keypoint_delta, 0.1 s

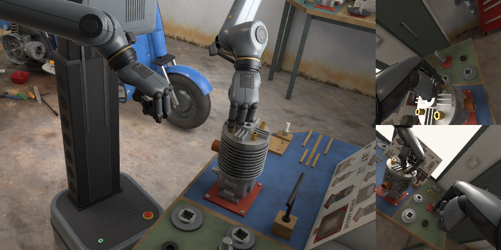R -29 460 715, 12 99 -6, 88 -14 -46, 0, tips 24 44 81, 23 47 124, 6 44 75, -13 41 67. L 160 515 797, 0 100 1, 4 -1 100, 0, tips 13 -38 123, 24 -53 125, 6 -45 64, -14 -42 57. Base. Camera 755, 5 55 83, 100 -9 0

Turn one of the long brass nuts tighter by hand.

R500500500t499500499i500500500m500499500r500500500 L499502499503500504498500496t508470486i498530483m500500500r500500500 B500500500
